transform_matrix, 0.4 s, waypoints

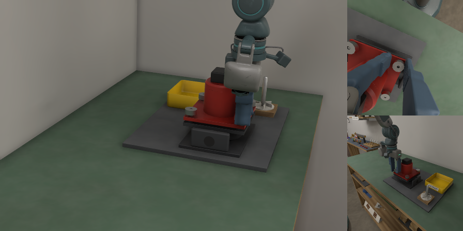R 502 151 90, 0 0 -100, -39 92 0, 34. Camera 40 1086 488, 53 -77 -36, -82 -58 4
matrix: -0.921 -0.389 -0.003 0.502 -0.389 0.921 0.000 0.151 0.002 0.001 -1.000 0.090; gripper: 0.034

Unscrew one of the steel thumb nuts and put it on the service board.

matrix: -0.937 0.349 -0.003 0.513 0.349 0.937 0.001 0.157 0.003 0.000 -1.000 0.090
